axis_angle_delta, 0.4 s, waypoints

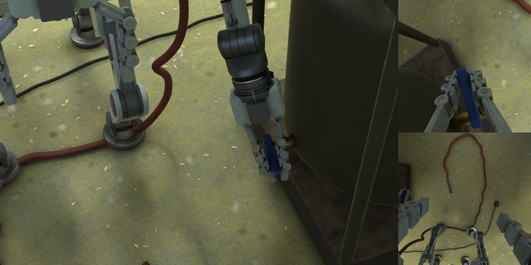R 588 47 592, 11 -7 -99, -5 -100 7, 116. L 499 352 174, 46 9 -88, -27 -93 -23, 16. Camera 1120 39 1120, -61 18 -77, 33 94 -5

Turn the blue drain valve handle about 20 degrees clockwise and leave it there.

right position: 0.1 0.0 -0.4; rotation: -0.18 0.98 -0.02 0.3
left position: -0.4 -1.8 -0.5; rotation: 0.00 0.00 -1.00 6.5; gripper: 0.0
